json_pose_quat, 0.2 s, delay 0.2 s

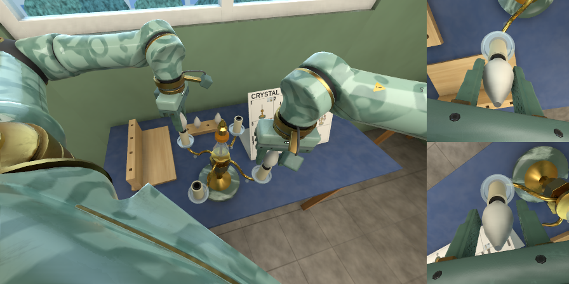R 368 41 286, 1 2 -100, -50 87 2, 45. L 340 316 286, 1 -2 -100, -90 -43 0, 33. Base. Head 34 52. Camera 114 43 627, 51 35 -79, 56 -83 0
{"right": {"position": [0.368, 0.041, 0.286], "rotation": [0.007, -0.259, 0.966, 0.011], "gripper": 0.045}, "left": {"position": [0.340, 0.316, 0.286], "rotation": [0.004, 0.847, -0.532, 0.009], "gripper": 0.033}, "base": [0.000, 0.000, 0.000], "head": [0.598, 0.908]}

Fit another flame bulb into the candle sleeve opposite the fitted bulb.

{"right": {"rotation": [0.009, -0.643, 0.766, 0.013]}, "left": {"position": [0.340, 0.316, 0.285], "rotation": [0.000, 0.531, -0.847, 0.010], "gripper": 0.023}}
